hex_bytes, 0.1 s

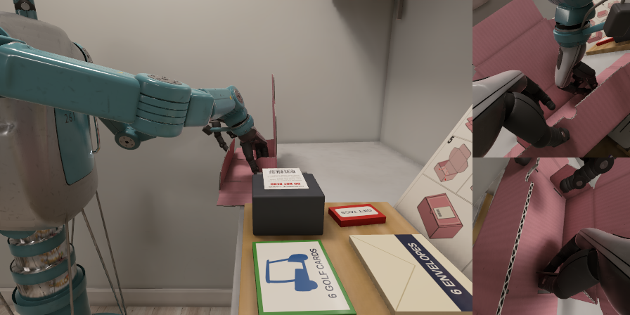R 58 283 790, 16 93 -33, 61 17 77, 0, tips 14 34 124, 18 45 121, 6 45 63. L -14 225 898, 33 91 -26, -89 39 25, 23, tips 15 -20 125, 15 -72 125, 6 -43 74. Base. Camera 1118, -1 28 96, 100 4 0

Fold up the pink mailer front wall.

800800800800800800FFF8008008008008008008008008007DE7CB8367B88087FDF0F7F47F97FF800800800800800800800800800
